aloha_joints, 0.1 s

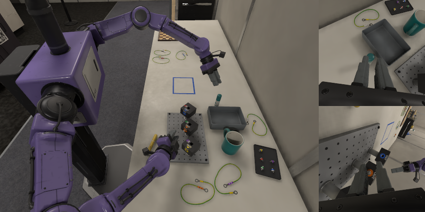R joints 56 81 86 120 -1 -17 -55, 444 -173 96, 45 80 -39, -31 55 78, 21. L joints 108 11 33 54 10 -40 130, 726 82 168, 38 -52 -76, -81 -58 -1, 17. Torso joints 775. Base. Camera 346 -591 756, 6 68 -73, 99 -12 -3
[1.886, 0.190, 0.573, 0.947, 0.171, -0.698, 2.271, 0.18, 0.979, 1.419, 1.508, 2.100, -0.021, -0.294, -0.956, 0.22, 0.775, 0.000, 0.000, 0.000]

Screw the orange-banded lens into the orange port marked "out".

[1.886, 0.189, 0.572, 0.947, 0.171, -0.698, 2.271, 0.18, 0.688, 1.411, 1.748, 2.102, 0.438, -0.285, -1.419, 0.22, 0.775, 0.000, 0.000, 0.000]
